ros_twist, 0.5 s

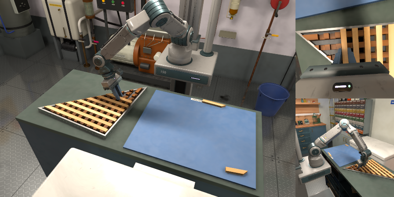R 462 -226 42, 4 38 -92, 99 -10 0, 18. Base. Camera 1286 243 791, -73 -27 -63, -35 94 0

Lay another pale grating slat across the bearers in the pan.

twist: {linear: {x: 0.000, y: -0.001, z: -0.005}, angular: {x: 0.03, y: 0.01, z: 0.00}}
gripper: {position: 0.000}
cmd_vel: {linear: {x: 0.000, y: 0.000}, angular: {z: 0.000}}
